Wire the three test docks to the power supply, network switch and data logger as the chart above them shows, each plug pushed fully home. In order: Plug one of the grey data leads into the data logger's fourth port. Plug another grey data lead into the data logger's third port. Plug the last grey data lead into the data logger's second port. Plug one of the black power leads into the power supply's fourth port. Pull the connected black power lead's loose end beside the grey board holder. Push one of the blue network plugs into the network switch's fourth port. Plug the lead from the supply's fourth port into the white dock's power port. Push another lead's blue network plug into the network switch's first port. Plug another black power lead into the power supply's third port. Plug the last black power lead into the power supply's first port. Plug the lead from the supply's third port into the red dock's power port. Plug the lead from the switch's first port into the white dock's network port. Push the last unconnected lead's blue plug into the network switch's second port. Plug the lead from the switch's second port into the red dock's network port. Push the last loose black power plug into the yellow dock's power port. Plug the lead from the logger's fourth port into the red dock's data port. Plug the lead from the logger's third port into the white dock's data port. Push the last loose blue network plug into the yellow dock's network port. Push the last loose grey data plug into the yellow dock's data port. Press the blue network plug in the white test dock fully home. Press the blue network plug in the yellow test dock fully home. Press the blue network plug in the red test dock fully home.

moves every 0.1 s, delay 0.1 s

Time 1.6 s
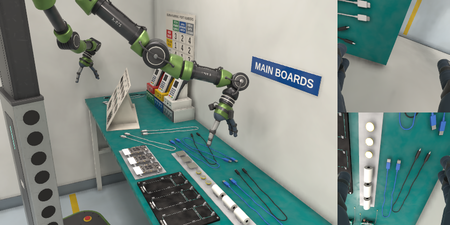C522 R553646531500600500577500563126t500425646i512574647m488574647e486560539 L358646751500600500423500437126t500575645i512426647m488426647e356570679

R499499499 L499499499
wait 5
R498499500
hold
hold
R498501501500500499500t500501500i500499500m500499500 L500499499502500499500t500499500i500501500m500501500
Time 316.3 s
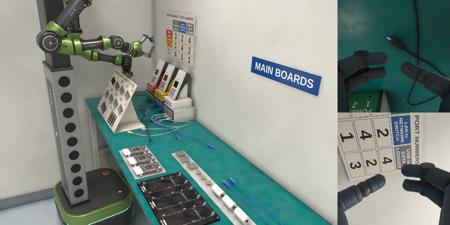C522 R476577694585481549483402490021t500480629i512518631m488519631e352563621 L421675780500600500481500598018t500518629i512483631m488483631e345590748

L492499495499454496500
L491499494498453494500
L491500494497453493500
L491500494497454493500
L491499495497454493500
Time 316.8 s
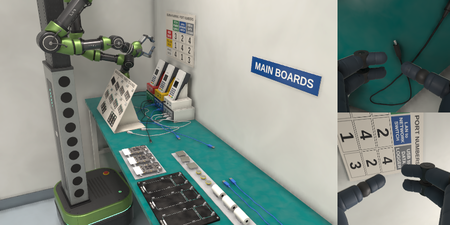C522 R476577695585481549483402490021t500480629i512518631m488519631e352563621 L418675778508600500421506561018t500518629i512483631m488483631e348591749

L491499495497453494500
L492500495496453495500
L493500495496453496500
L493500495496453497500
L493499496496453497500
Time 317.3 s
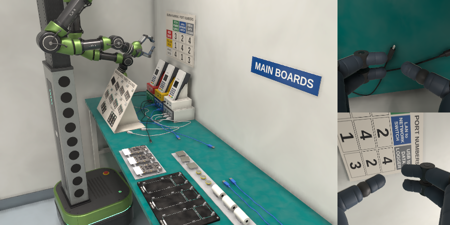C522 R476577695585481549483402490021t500480629i512518631m488519631e352563621 L415675776515599504401515498018t500518629i512483631m488483631e347591748

L494500496495453498500
L494500496495453499500
L495500496494453500500
L495499497494454500500
L496499497494454500500
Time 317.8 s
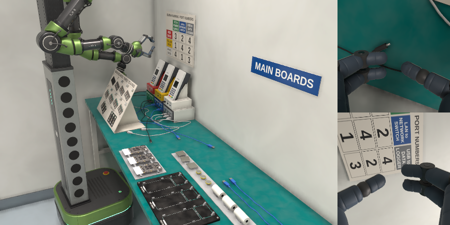C522 R476577695585481549483402490021t500480629i512518631m488519631e352563621 L413675774513599508426515435018t500518629i512483631m488483631e345590747

L496499498494454501500
L496500498494453502500
L497500499494453502500
L497500499494453502500
L498500499494453502500
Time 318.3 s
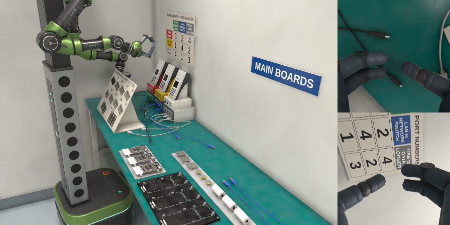C522 R476577695585481549483402490021t500480629i512518631m488519631e352563621 L411675773506600506484507402018t500518629i512483631m488483631e342590744

L498500500494453502500
L499499501495453502500
L500499502496453501500
L501500502498453501500
L502500503499453501500
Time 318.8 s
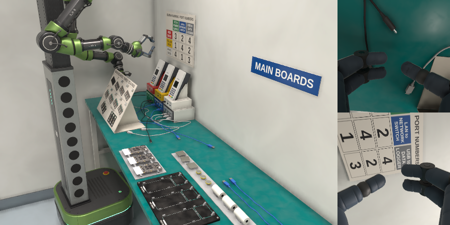C522 R476577695585481549483402490021t500480629i512518631m488519631e352563621 L411675773501600501550500413018t500518629i512483631m488483631e338589740

L503500503499454500500
L507500506500456500500
L511500510500461499500
L518500517500473499500
L523501521
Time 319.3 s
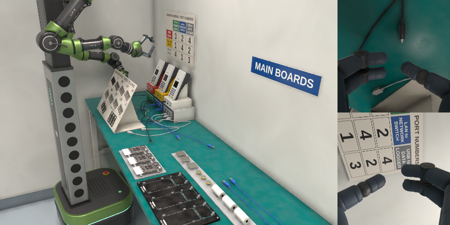C522 R476577694585481549483402490021t500480629i512518631m488519631e352563621 L414675776500600500592500460018t500518629i512483631m488483631e333588736

L520501517
L512501510
hold
hold
hold
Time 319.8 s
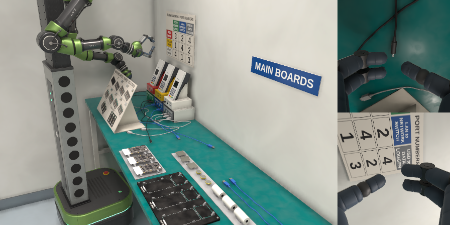C522 R476577695585481549483402490021t500480629i512518631m488519631e352563621 L419675781500600499594499467018t500518629i512483631m488483631e337589740

hold
hold
L501516501
L501531501501500501500
L501541501
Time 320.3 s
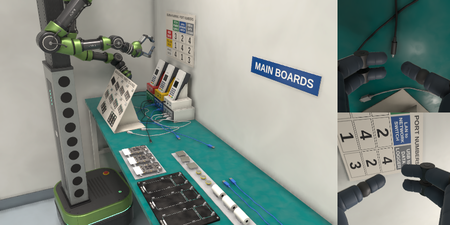C522 R476577694585481549483402490021t500480629i512518631m488519631e352563621 L419678781501600500594499467018t500518629i512483631m488483631e338589740

L501539501
L500532500
L500524500
L500514500
L500506500
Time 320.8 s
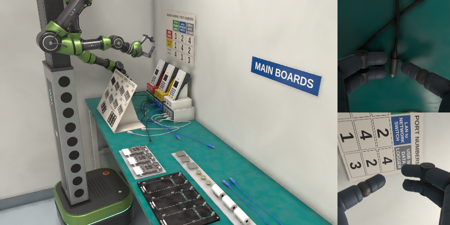C522 R476577695585481549483402490021t500480629i512518631m488519631e352563621 L420692781500600500594500467018t500518629i512483631m488483631e344590744

hold
L499501500
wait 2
Lt500496501i500505500m500505500
hold
Li500505500m500505500
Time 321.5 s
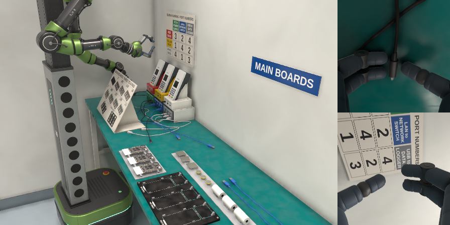C522 R476577694585481549483402490021t500480629i512518631m488519631e352563621 L420693782500600500594500467017t500518629i512484631m488484631e344590745

Lt500495500i500505500m500506500
Lt500495500i500505500m500506500
Lt500495500i500505500m500503500
Lt500499499i500501499m500501499
Lt500497498i500502498m500502498
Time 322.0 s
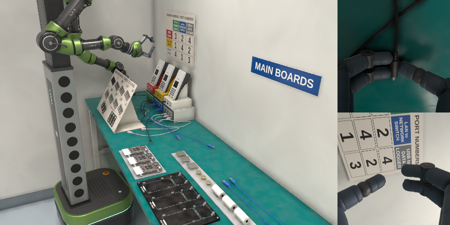C522 R476577694585481549483402490021t500480629i512518631m488519631e352563621 L420692782500600500594500467007t500514630i512490631m488490632e344590745

L498500500t500496497m500504497
L499496500m500503498
L499490500t500495498i500503498m500503498
L500484500t500496498
L500479499t500497499i500502499m500502499
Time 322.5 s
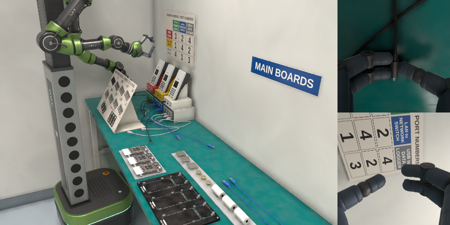C522 R476577695585481549483402490021t500480629i512518631m488519631e352563621 L420691782500600500594500467006t500513629i512490631m488490631e344590744

L500475499
L500474499
L499476500
L500481501
hold
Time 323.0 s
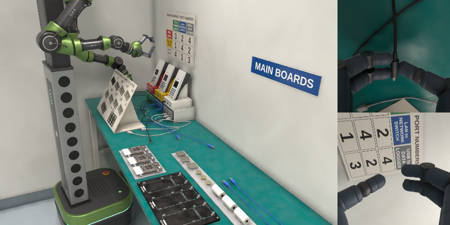C522 R476577694585481549483402490021t500480629i512518631m488519631e352563621 L420683781500600501594500467006t500513629i512490631m488490631e340590741

hold
hold
hold
L500494497500514500500i500503498
L500489495500528500500t500496498m500503499
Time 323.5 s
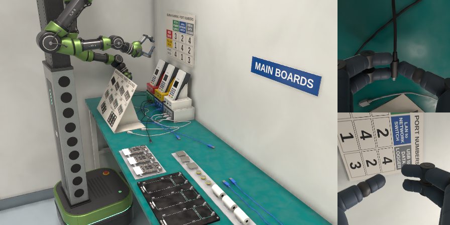C522 R476577695585481549483402490021t500480629i512518631m488519631e352563621 L420679782500600500594500467006t500513629i512490631m488490631e339589741

L500484493499542500500
L500483492499548500500
L501483492499551500500i500504498
L502484493500552500500t500495497m500504498
L502485493500552500500
